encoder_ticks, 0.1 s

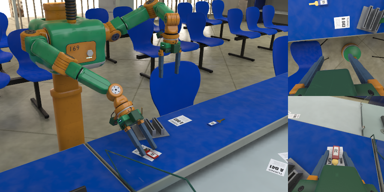R joints 80 -8 -123 39 -122 33 -109, 589 10 837, 71 12 -69, 18 -98 1, 44. L joints -29 123 28 98 118 -81 22, 347 306 982, 0 0 -100, 0 -100 0, 80. Torso joints 773. Camera 1226 -488 1385, -73 55 -40, 60 80 1
2958,1958,650,2489,664,2420,807,44,1718,3447,2362,3161,3386,1126,2294,80,773

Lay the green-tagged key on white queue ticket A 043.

2992,1985,648,2563,641,2443,852,44,1718,3447,2362,3162,3386,1126,2295,80,773
